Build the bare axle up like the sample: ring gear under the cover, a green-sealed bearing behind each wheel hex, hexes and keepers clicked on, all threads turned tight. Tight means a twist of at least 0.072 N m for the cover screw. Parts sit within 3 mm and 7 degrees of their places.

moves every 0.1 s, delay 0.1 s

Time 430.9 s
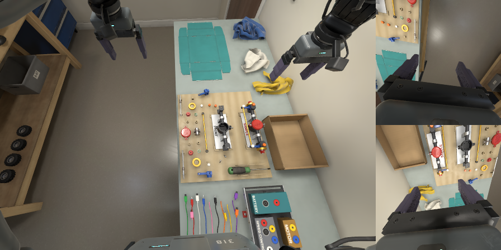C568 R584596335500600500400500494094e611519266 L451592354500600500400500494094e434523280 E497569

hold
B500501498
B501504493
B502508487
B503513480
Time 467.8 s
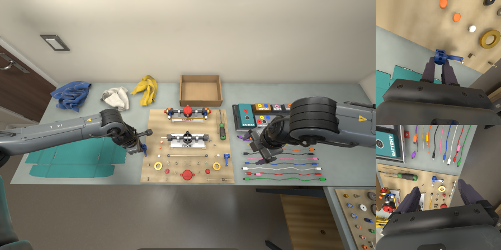C566 R566642290500600500534500406094e627546261 L440681305501600500521500402021e383576275 E500566

L538492530500516500500
L540498524500514500500
L535499513500509500500
L529499505500505500500
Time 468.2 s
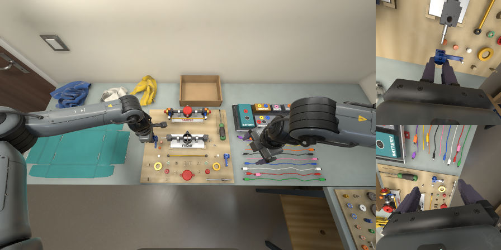C565 R566642290500600500534500406094e627546261 L456679315500600500501500400021e398575286 E500566

L526500501
L519500500
L508500500
hold
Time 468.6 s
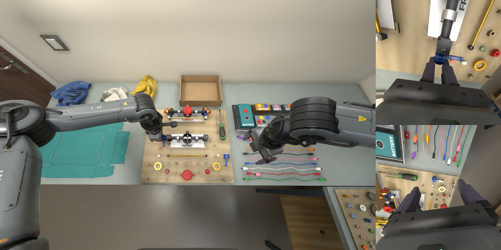C565 R566642290500600500534500406094e627546261 L464679316500600500500500400021e404576289 E500566

hold
hold
hold
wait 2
L503500499
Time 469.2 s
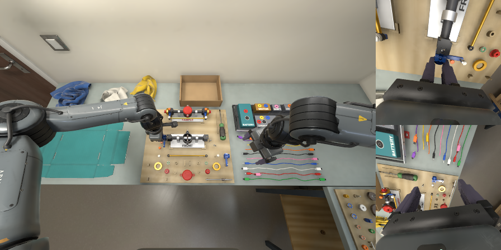C565 R566642290500600500534500406094e627546261 L464679316500600500500500400021e405576289 E500566

L506501499501500500500
L507501499
L507500500
L509500500
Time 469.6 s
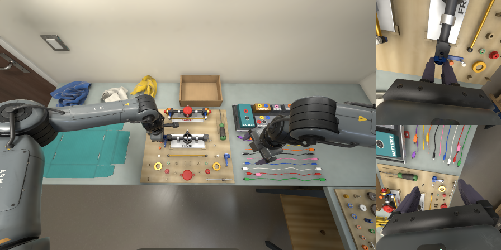C565 R566642290500600500534500406094e627546261 L466679315500600501500501400021e407577289 E500566

L508501500
hold
hold
hold
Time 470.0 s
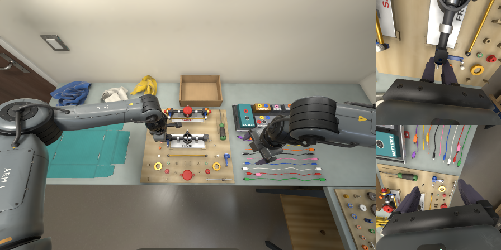C565 R566642290500600500534500406094e627546261 L469679316500600501500501400021e408577290 E500566

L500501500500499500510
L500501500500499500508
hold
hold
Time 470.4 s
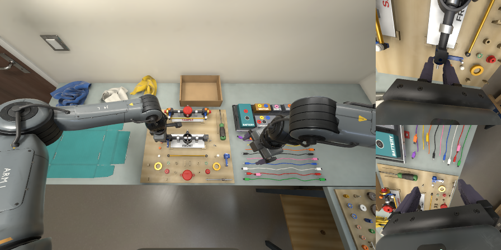C565 R566642290500600500534500406094e627546261 L469679315500600500501500400031e408577290 E500566

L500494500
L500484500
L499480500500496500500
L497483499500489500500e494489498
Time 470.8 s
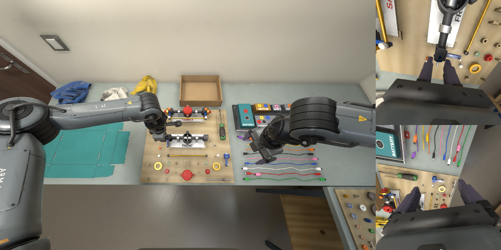C565 R566642290500600500534500406094e627546261 L469674315500600501503501400029e407574290 E500566

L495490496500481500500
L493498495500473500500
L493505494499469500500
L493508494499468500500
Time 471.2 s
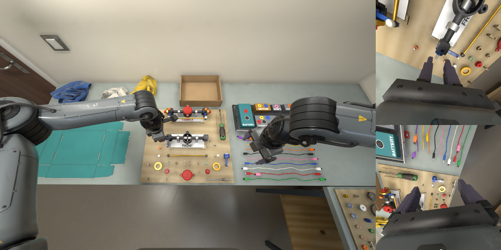C565 R566642290500600500534500406094e627546261 L466672313500600500540500408029e403575288 E500566

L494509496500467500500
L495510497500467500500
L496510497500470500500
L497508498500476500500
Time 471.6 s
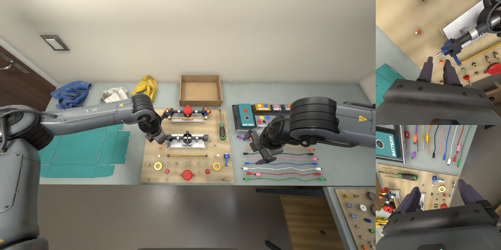C565 R566642290500600500534500406094e627546261 L464676312500600500579500438029e401580286 E500566

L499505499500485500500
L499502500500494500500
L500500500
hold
